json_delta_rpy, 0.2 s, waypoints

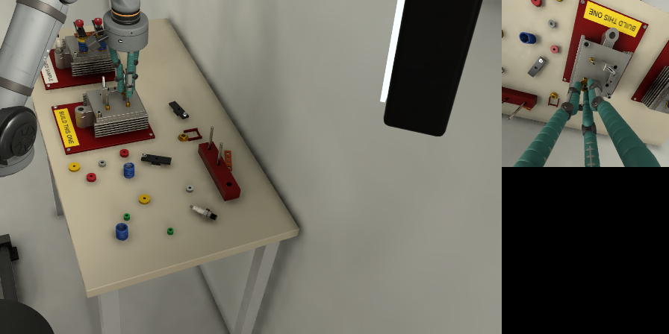R 511 224 977, 0 0 -100, -86 51 0, 16. Base. Camera 224 -830 1808, 40 59 -70, 89 -42 15

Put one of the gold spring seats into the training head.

{"arm": {"position": {"x": 0.6, "y": -0.3, "z": -5.4}, "grip": 0.08}, "base": {"forward": 0.0, "left": -0.1, "turn_left": 0.0}}
